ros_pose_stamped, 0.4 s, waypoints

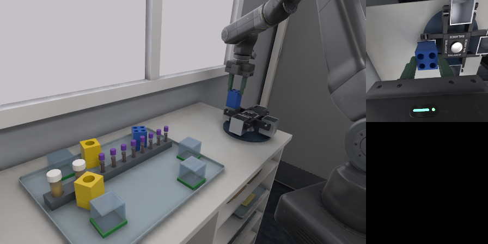R 654 -71 981, 0 0 -100, -90 -43 0, 45. Base. Camera -130 561 1264, 81 -41 -42, -41 -91 8
pose: {position: {x: 0.6536, y: -0.0713, z: 0.9814}, orientation: {x: 0.844, y: -0.536, z: 0.000, w: 0.000}}
gripper: {position: 0.0451}
base: {forward: 0.0000, left: 0.0000, turn_left: 0.000}

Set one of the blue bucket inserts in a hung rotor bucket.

pose: {position: {x: 0.6532, y: -0.0710, z: 0.9437}, orientation: {x: 0.844, y: -0.536, z: 0.001, w: 0.000}}
gripper: {position: 0.0352}
base: {forward: 0.0000, left: -0.0001, turn_left: 0.000}
